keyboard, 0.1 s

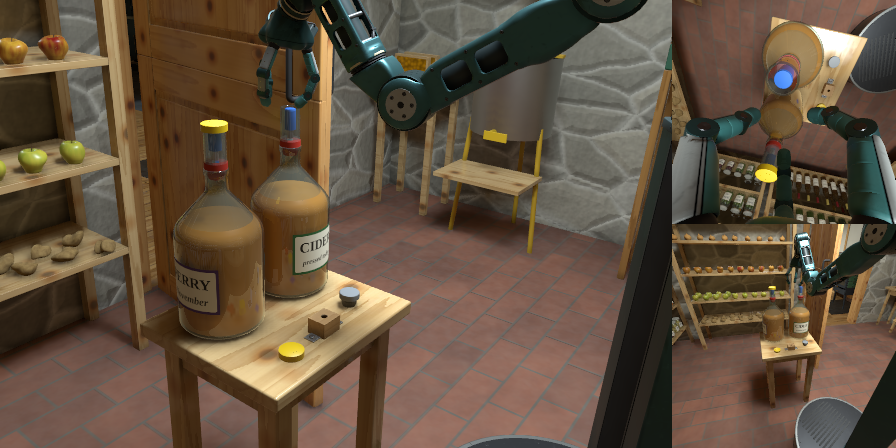R -101 237 1174, -14 99 -3, 55 5 -83, 63, tips 0 -40 153, 34 20 153, -34 20 152. Base. Camera 656, 1 39 92, 100 -3 0

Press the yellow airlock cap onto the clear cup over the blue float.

> d1 f12 s15 i2 q1 j3
